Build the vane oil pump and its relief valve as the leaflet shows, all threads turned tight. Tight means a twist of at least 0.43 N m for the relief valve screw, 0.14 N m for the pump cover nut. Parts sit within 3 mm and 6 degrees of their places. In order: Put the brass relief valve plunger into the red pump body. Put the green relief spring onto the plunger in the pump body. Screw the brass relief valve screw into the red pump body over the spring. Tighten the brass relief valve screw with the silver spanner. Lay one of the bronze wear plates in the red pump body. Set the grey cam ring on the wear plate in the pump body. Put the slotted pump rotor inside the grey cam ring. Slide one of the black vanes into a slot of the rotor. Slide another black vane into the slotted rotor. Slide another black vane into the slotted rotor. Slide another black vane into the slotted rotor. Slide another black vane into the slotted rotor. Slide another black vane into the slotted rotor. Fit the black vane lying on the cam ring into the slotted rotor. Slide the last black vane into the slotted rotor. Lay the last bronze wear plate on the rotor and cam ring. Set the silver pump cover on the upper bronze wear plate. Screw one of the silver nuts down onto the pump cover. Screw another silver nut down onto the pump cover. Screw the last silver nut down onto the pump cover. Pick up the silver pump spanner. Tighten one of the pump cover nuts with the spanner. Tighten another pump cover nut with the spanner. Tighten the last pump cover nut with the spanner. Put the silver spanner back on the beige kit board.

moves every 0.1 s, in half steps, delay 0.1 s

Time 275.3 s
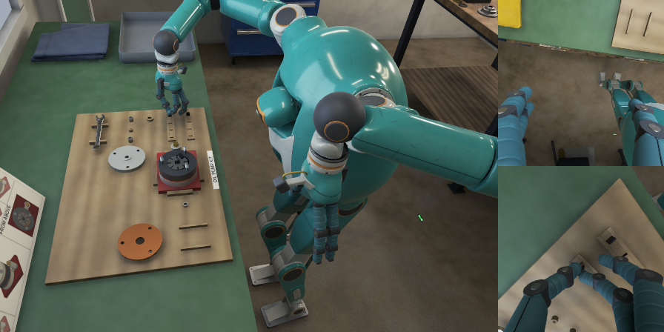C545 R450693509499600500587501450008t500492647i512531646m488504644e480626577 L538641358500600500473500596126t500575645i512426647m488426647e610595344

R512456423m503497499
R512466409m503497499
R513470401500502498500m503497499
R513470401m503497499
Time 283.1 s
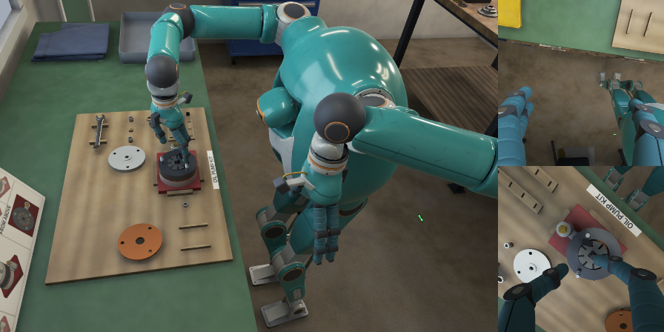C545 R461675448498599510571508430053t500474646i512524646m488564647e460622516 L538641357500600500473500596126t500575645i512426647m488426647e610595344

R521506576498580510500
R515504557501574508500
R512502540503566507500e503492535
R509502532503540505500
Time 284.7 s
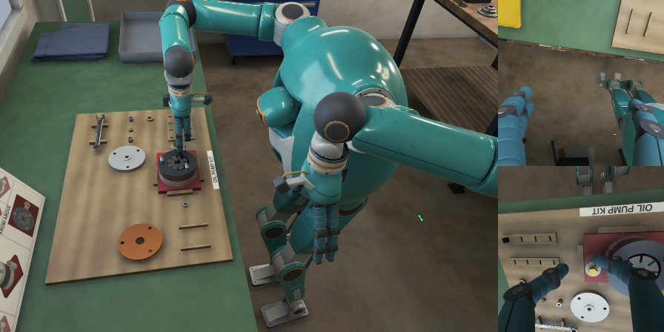C545 R466681465497599512518512402053t500474646i512524646m488564647e460624532 L538641358500600500473500596126t500575645i512426647m488426647e610595344

R500512500
R500508500498500500500
R500506500
R500506500
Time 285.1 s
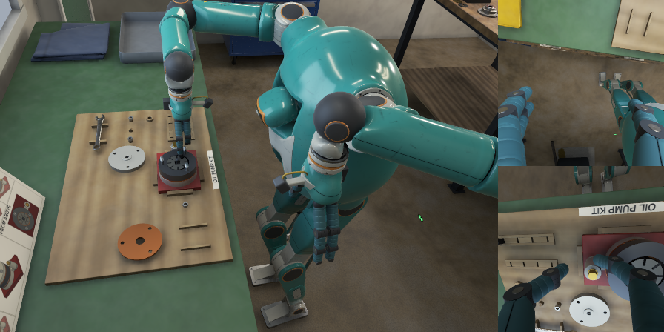C545 R466683465497599511518511402053t500474646i512524646m488564647e460625532 L538641358500600500473500596126t500575645i512426647m488426647e610595344

hold
Rm500499500
hold
hold
R497504506m500499501
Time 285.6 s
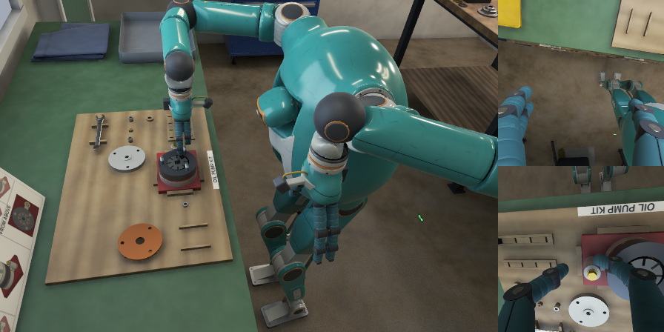C545 R466683465497599510518511402053t500474646i512524646m488564646e461626533 L538641358500600500473500596126t500575645i512426647m488426647e610595344

R495504509
R492502511m500498502
R492502511m500495502
R492504511m500493502
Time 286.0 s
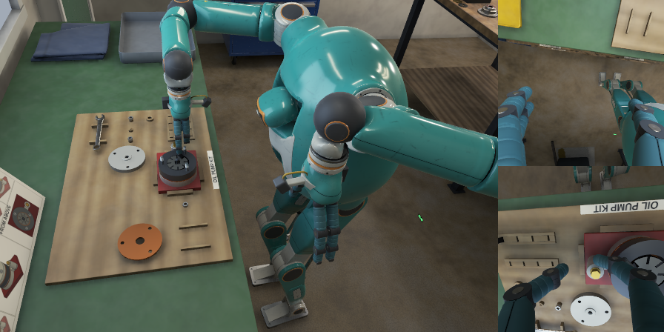C545 R464683466497599510518510402054t500474646i512524646m488566647e461625535 L538641358500600500473500596126t500575645i512426647m488426647e610595344

R492504511m500491502
R492504511m500490501
R492504511
R495500509m500494500
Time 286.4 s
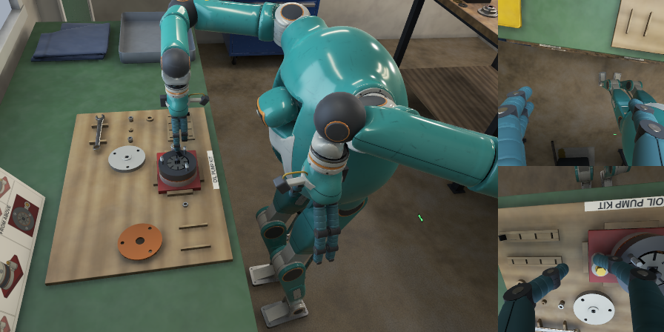C545 R463684468498599510518510402050t500474646i512524646m488558648e461625537 L538641357500600500473500596126t500575645i512426647m488426647e610595344

R495492507m500502499
R497482504m500507499
R498476502
R500472500
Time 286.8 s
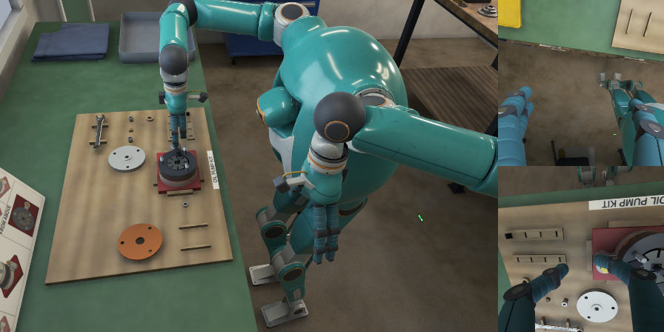C545 R462680469497599511518511402052t500474646i512524646m488562647e461624537 L538641358500600500473500596126t500575645i512426647m488426647e610595344

R500474500
R500484500
R500494500
hold
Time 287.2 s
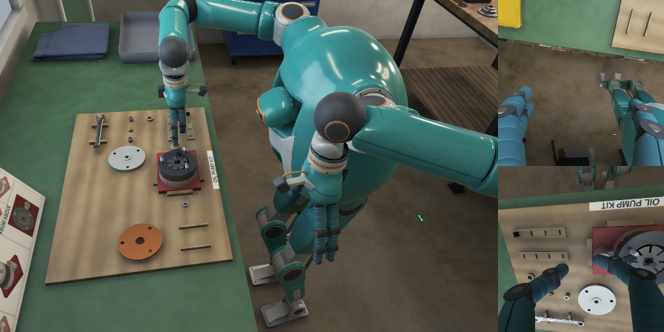C545 R462677469497599511518512402052t500474646i512524646m488563647e461622537 L538641357500600500473500596126t500575645i512426647m488426647e610595344

hold
R513500480
R524502463
R524508463
R518514474
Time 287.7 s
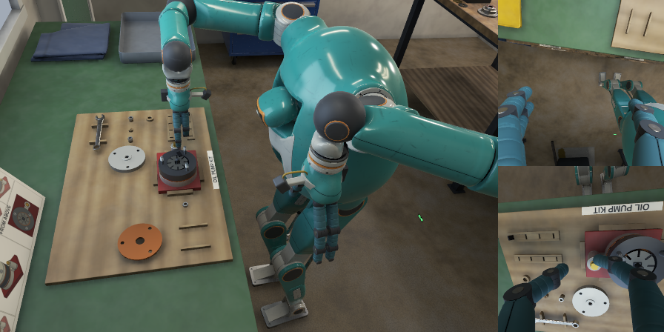C545 R466677464497599511518512402052t500474646i512524646m488563647e460623531 L538641357500600500473500596126t500575645i512426647m488426647e610595344

R510524487
R503528496
R500524500
R500516500
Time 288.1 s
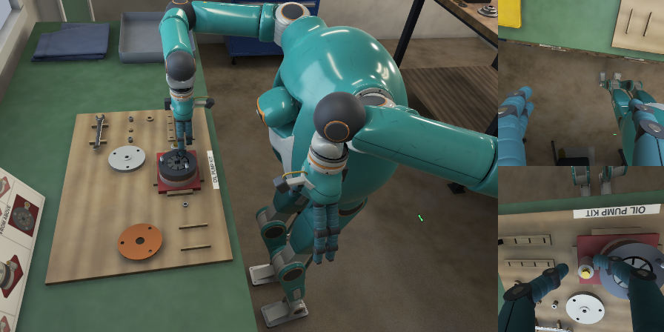C545 R467682462498599511518512402052t500474646i512524646m488563647e460625529 L538641358500600500473500596126t500575645i512426647m488426647e610595344

R498510502
R497506506
R496502510
R496500510
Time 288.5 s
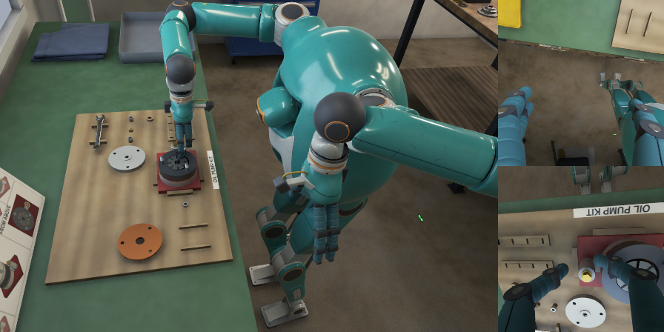C545 R467684463497599511518512402052t500474646i512524646m488564647e460626531 L538641357500600500473500596126t500575645i512426647m488426647e610595344

R496500510
R497500508
R497496508
R497490506
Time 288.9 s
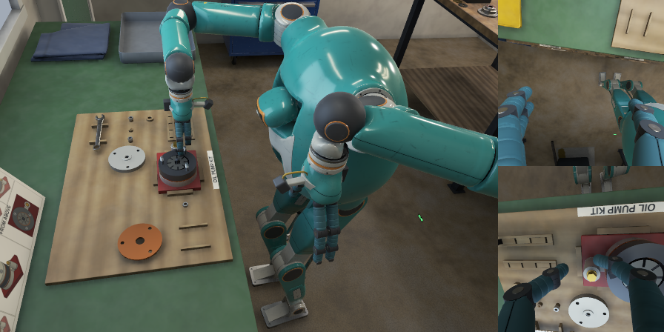C545 R466684465497599511518511402052t500474646i512524646m488564647e460626532 L538641357500600500473500596126t500575645i512426647m488426647e610595344

R499482504
R500476500
R500474498
R500474498
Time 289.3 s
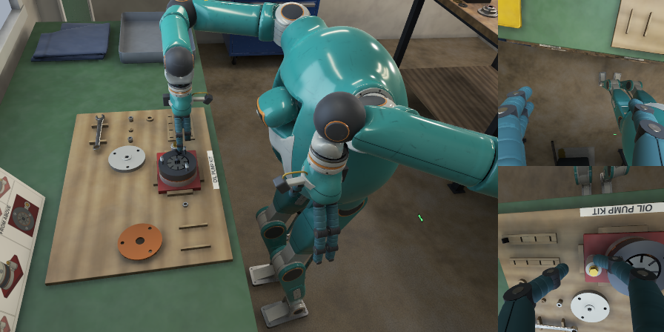C545 R466679465497599511518511402052t500474646i512524646m488564647e460624533 L538641357500600500473500596126t500575645i512426647m488426647e610595344

R500484500e500484498
R500494500
hold
hold
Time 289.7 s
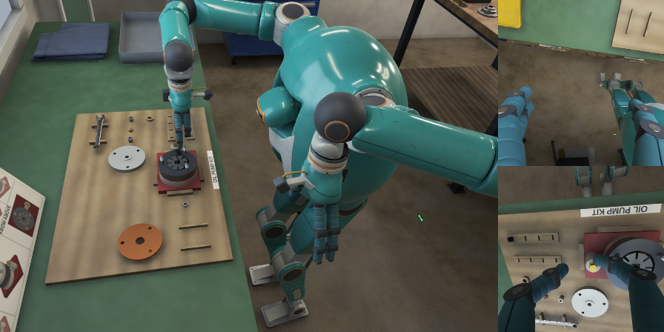C545 R466677465497599511518511402052t500474646i512524646m488564647e461621533 L538641358500600500473500596126t500575645i512426647m488426647e610595344

R500492500
R500486500
hold
R500496500
hold
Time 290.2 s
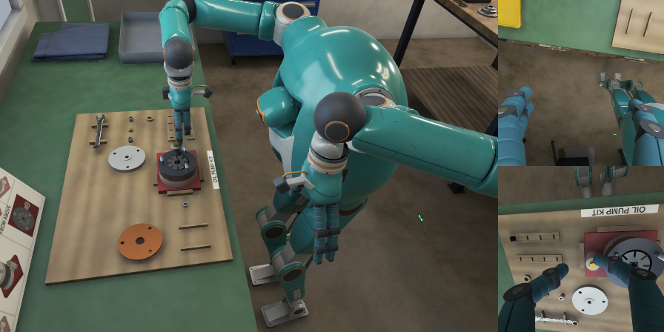C545 R466675465497599511518511402052t500474646i512524646m488564647e461620533 L538641357500600500473500596126t500575645i512426647m488426647e610595344

hold
Rt500479501i500525501m500490500
Rt500464500i500528502m500498500
Rt500458500i500535501m500508500
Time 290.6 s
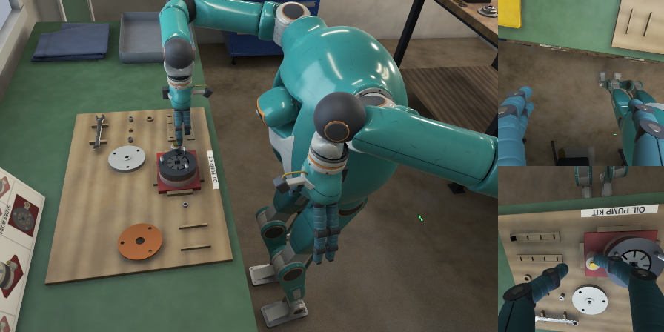C545 R466675465497599511518511402064t500466647i512534648m488560647e461620533 L538641357500600500473500596126t500575645i512426647m488426647e610595344

Rt500467499i500532499m500511501
hold
Rt500492499i500513498m500506500
Ri500505498
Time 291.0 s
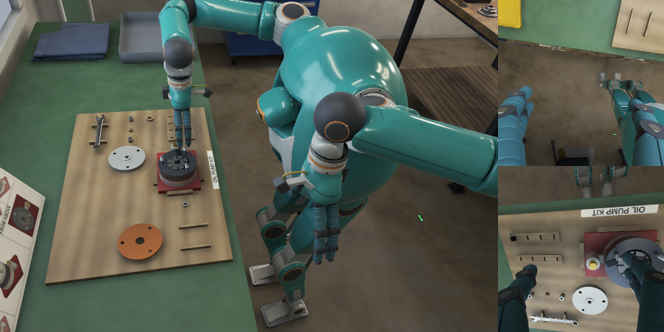C545 R466675465497599511518511402126t500426646i512571648m488570647e461620533 L538641357500600500473500596126t500575645i512426647m488426647e610595344

Rt500499499
hold
R498502498500506500500t500503500i500496500m500496500
R497502483496536501500t500512500i500487500m500488500
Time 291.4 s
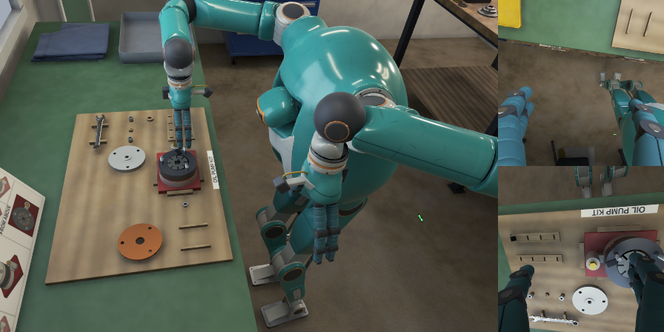C545 R466675465498599511518511402126t500426645i512573646m488574647e461620532 L538641358500600500473500596126t500575645i512426647m488426647e610595344

R495504467491570503500t500512500
R494504459490584502500t500510499i500489499m500490499
R494504459490588502500t500507499i500489500m500490499
R494506461489588504500t500506500i500488500m500489500
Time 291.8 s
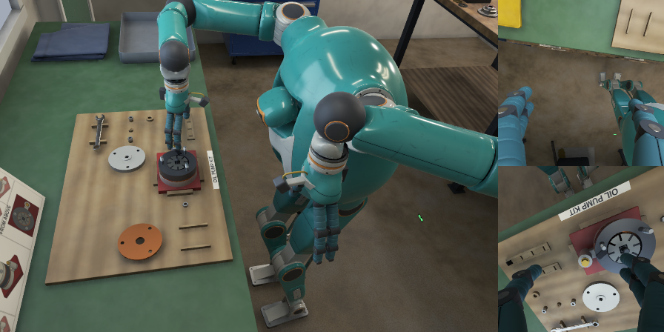C545 R465675458501600506469506405104t500438646i512559646m488560647e460622528 L538641357500600500473500596126t500575645i512426647m488426647e610595344

R495512465491584505500t500506500i500487500m500489500
R497526477493554503500t500506500i500488496m500488499e500510490
R500538488496522501500t500507500i500488491m500489495
R499526496t500508500i500486485m500488490
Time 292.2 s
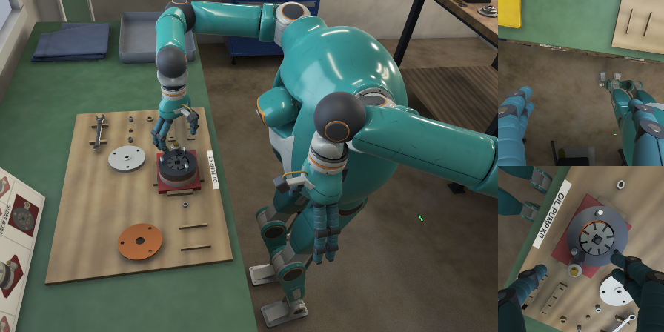C545 R464680452500600500428500431082t500445645i512543645m488547646e460625526 L538641357500600500473500596126t500575645i512426647m488426647e610595344

R500510500t500509499i500488487m500487485
R500500500500500500500t500509495i500489492m500488488
Rt500510492i500490497m500489493
Rt500510489i500488500m500490498
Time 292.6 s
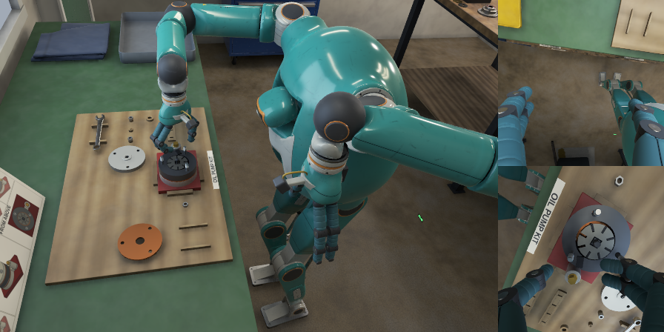C545 R464682451500600500427500431056t500456643i512529631m488531632e460626526 L538641358500600500473500596126t500575645i512426647m488426647e610595344

Rt500512488i500495500m500488500
Rt500510491i500495500m500495500
Rt500508495i500496500m500495500
Rt500506499m500497500
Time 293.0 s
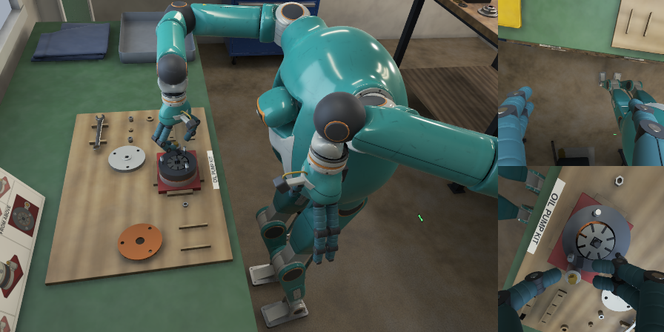C545 R464682451500600500427500431033t500470630i512521631m488520631e460626526 L538641358500600500473500596126t500575645i512426647m488426647e610595344

Rt500506500i500498500
Rt500508500
Rt500506500
Rt500505500
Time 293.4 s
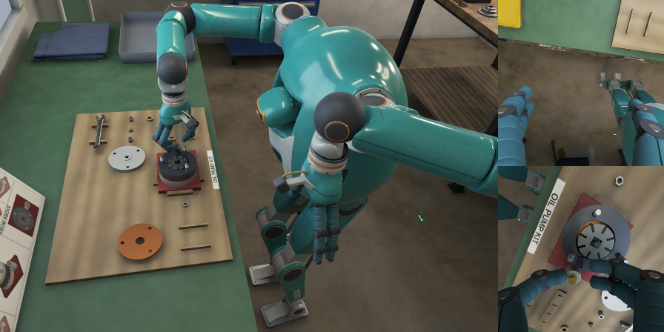C545 R464682451500600500427500431023t500477630i512518631m488518631e460626526 L538641357500600500473500596126t500575645i512426647m488426647e610595344

Rt500501499i500498499m500498499
R500502500t500502500i500499500m500500499
R500512502i500500499
R500526502500498500500i500501500m500501500
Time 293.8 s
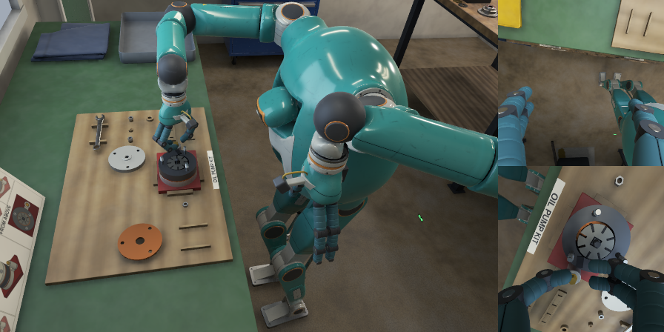C545 R464683452500600500427499431019t500481629i512517630m488517630e460626526 L538641357500600500473500596126t500575645i512426647m488426647e610595344

R500530502500496500500
R500526502498496500500
R500522500
R500518500
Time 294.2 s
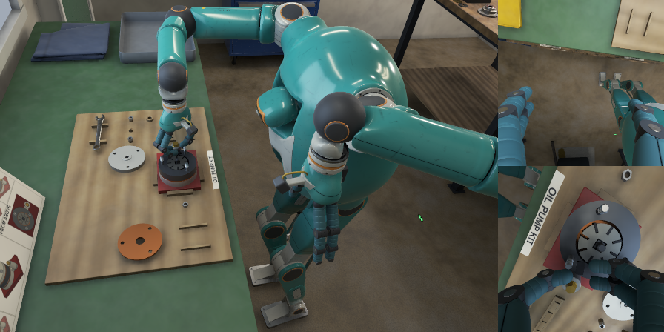C545 R464689452500600499429499430019t500481630i512517630m488518630e460630527 L538641358500600500473500596126t500575645i512426647m488426647e610595344

R500510500
hold
hold
Rt500505500i500495500m500495500
hold
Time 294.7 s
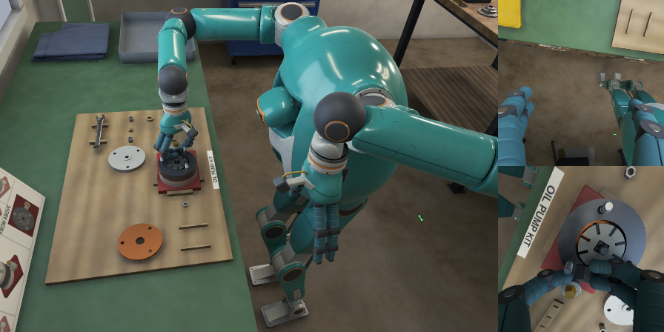C545 R464690452500600499429499430017t500482630i512517630m488517630e460630527 L538641358500600500473500596126t500575645i512426647m488426647e610595344

hold
Rt500503500i500495500m500495500
Rt500503500i500495500m500495500
Rt500503500m500495500
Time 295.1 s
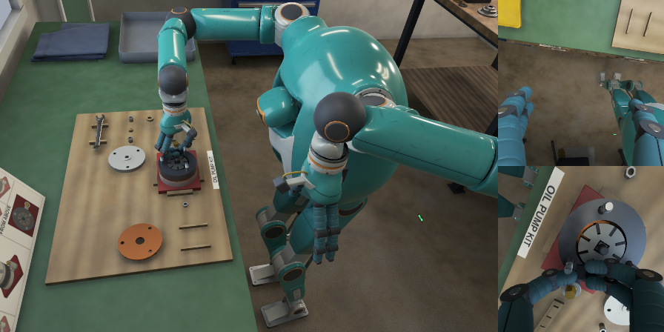C545 R464690452500600499429499430006t500487630i512511630m488511630e460630527 L538641357500600500473500596126t500575645i512426647m488426647e610595344

Rt500504500i500495500m500495500
Rt500500499i500499499m500499499
Rt500502498i500498498m500498498
Rt500503497m500497497
Rt500505498i500496498m500496498
